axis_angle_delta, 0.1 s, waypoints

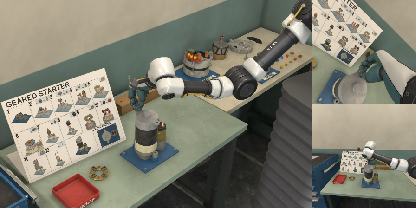R 553 -403 208, 0 1 -100, 17 -99 -1, 4, tips 16 37 125, 24 56 126, 7 57 126, -10 41 61, -21 40 55. Base. Camera 1203 754 1107, -44 -70 -56, -86 50 5

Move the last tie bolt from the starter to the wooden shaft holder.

position: -0.2 -0.1 0.0; rotation: 0.00 0.00 1.00 49.5; gripper: 0.0; thumb: -0.1 0.7 -0.2; index: 0.0 -0.2 -0.1; middle: -0.1 -0.5 -0.2; ring: -0.1 0.1 -0.2; little: 0.0 0.0 0.0
base: 0.0 0.0 0.0
